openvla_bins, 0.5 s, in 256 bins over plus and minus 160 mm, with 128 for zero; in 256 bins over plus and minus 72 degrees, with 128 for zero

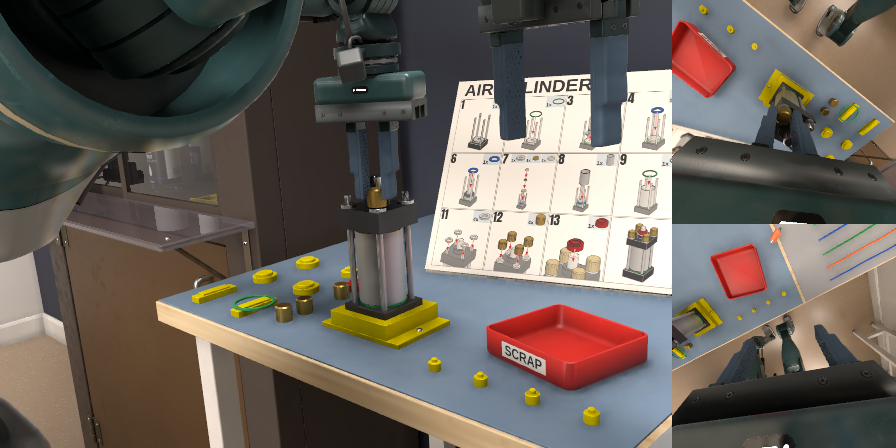R 165 -73 527, 9 97 22, 48 15 -86, 82. L 44 -40 769, 8 97 23, -89 -3 45, 20. Base. Camera 310, -8 -97 -22

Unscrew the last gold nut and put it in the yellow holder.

128 128 128 128 128 128 190 128 128 128 120 28 105 82 128 128 128
